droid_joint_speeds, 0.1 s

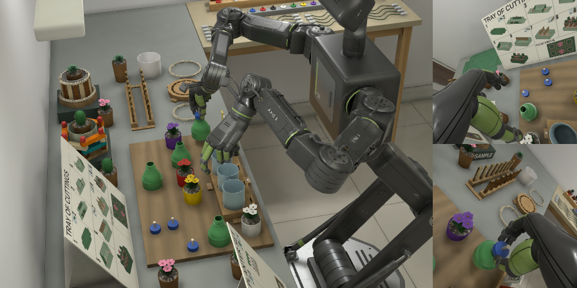R joints 95 42 -99 114 -110 113 -37, 445 -238 133, 0 1 -100, 28 -96 -1, 23, tips 16 27 124, 23 66 125, 6 65 125, -10 43 56, -22 42 50. L joints 100 50 -76 119 70 -105 90, 462 211 273, 0 -7 -100, -89 -45 3, 86, tips 14 4 124, 24 -97 125, 7 -98 125, -10 -40 66, -22 -39 59. Torso joints 385. Base. Camera 707 1524 1301, -14 -80 -59, -98 20 -4

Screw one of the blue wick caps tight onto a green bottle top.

[0.60, 0.31, 0.18, 0.19, 0.45, -0.51, -0.67, 0.91, -0.010, -0.006, 0.010, 0.000, 0.000, 0.000, 0.000, 0.000, 0.000, 0.000, 0.000, 0.000, 0.000, 0.000, 0.000, 0.61, -0.17, -0.52, -0.46, 0.92, 0.15, 1.44, 0.10, 0.000, 0.000, 0.000, 0.000, 0.000, 0.000, 0.000, 0.000, 0.000, 0.000, 0.000, 0.000, 0.000, 0.000, 0.000, 0.001, 0.000, 0.000, 0.00]
